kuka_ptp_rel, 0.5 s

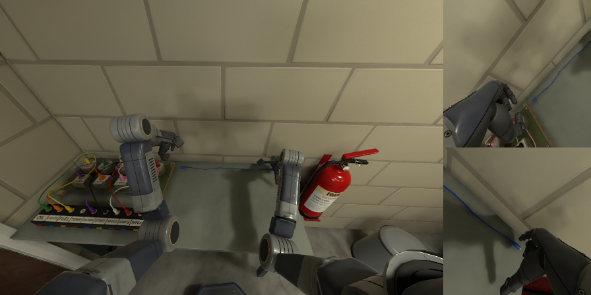R joints -8 31 28 86 -13 -77 -17, 572 -314 34, -5 -13 -99, 99 -13 -3, 72, tips 15 -12 123, 16 105 124, 6 44 74, -10 40 66, -21 40 59. L joints -14 49 12 101 -7 -108 -21, 551 160 223, 8 12 -99, -96 28 -4, 10, tips 17 -29 106, 18 -65 108, 6 -43 74, -10 -41 66, -22 -39 60. Torso joints 606. Base. Camera 118 -7 625, 75 -6 -66, -8 -100 0

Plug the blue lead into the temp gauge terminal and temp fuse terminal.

R: PTP_REL {A1 0.05, A2 -1.13, A3 0.11, A4 -1.96, A5 0.42, A6 2.92, A7 0.45}
